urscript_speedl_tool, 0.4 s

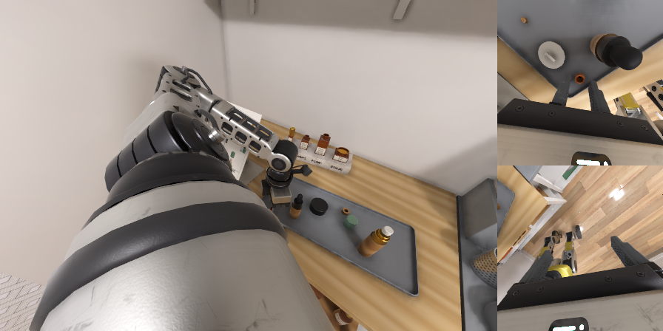R 338 152 -246, 0 100 0, 37 0 -93, 110. L 81 473 315, 0 100 0, 10 0 -100, 34. Base. Head 68 43. Camera 514, 0 69 73, 100 0 0

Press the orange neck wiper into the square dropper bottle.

speedl(in_tool([0.000, 0.000, 0.000, 0.00, 0.00, 0.00]), a=5) # right
rq_move(0) # right
speedl(in_tool([0.003, 0.000, 0.031, 0.00, 0.00, 0.00]), a=5) # left
rq_move(176) # left
set_base([0.000, 0.000, 0.000])
set_head([0.00, 0.00])
